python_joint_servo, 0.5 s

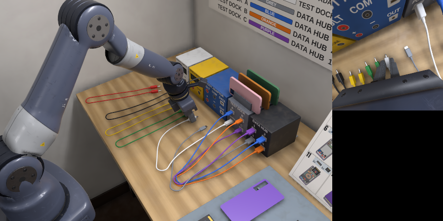R joints 6 54 80 -12 31 30, 614 -79 14, 25 -13 -96, -45 -89 0, 14. Torso joints 488. Camera -18 -600 771, 53 54 -66, 65 -75 -9
arm.servo_j([0.101, 0.940, 1.393, -0.203, 0.546, 0.523])
arm.gripper.move(0.014)
torso.move(0.488)

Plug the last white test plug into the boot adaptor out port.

arm.servo_j([0.106, 0.911, 1.392, -0.196, 0.576, 0.509])
arm.gripper.move(0.000)
